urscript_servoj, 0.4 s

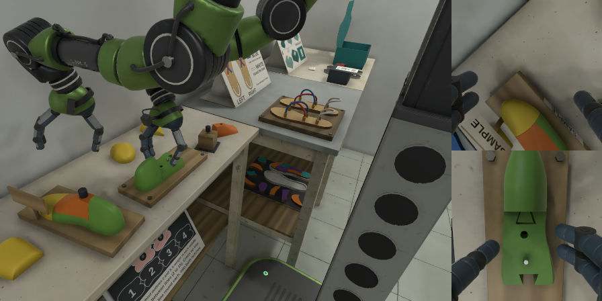R joints -39 26 48 28 -103 22, 415 146 888, -1 25 -97, 98 18 3, 56, tips 0 -36 145, 12 36 147, -12 38 147. L joints 11 17 75 18 -107 45, 564 301 944, 19 20 -96, -57 -77 -28, 98, tips 0 58 146, 12 -57 147, -12 -57 147. Torso joints 816. Base. Camera -56 574 1312, 45 -71 -54, -83 -56 5
servoj([-0.6741, 0.4561, 0.8363, 0.4896, -1.7992, 0.3862]) # right
rq_move(141) # right
set_thumb([0.000, -0.036, 0.145]) # right
set_index([0.012, 0.036, 0.147]) # right
set_middle([-0.012, 0.038, 0.147]) # right
servoj([0.1834, 0.2900, 1.3053, 0.3160, -1.8734, 0.7844]) # left
rq_move(58) # left
set_thumb([0.000, 0.058, 0.146]) # left
set_index([0.012, -0.057, 0.147]) # left
set_middle([-0.012, -0.057, 0.147]) # left
set_torso([0.816])
set_base([0.000, 0.000, 0.0000])

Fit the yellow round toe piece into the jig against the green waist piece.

servoj([-0.4510, 0.3309, 1.1472, 0.5430, -1.9031, 0.4903]) # right
rq_move(113) # right
set_thumb([0.000, -0.044, 0.146]) # right
set_index([0.012, 0.043, 0.147]) # right
set_middle([-0.012, 0.044, 0.147]) # right
servoj([0.0521, 0.3423, 1.1198, 0.5761, -1.7149, 0.9494]) # left
rq_move(116) # left
set_thumb([0.000, 0.037, 0.145]) # left
set_index([0.012, -0.041, 0.147]) # left
set_middle([-0.012, -0.041, 0.147]) # left
set_base([0.000, 0.000, -0.0002])
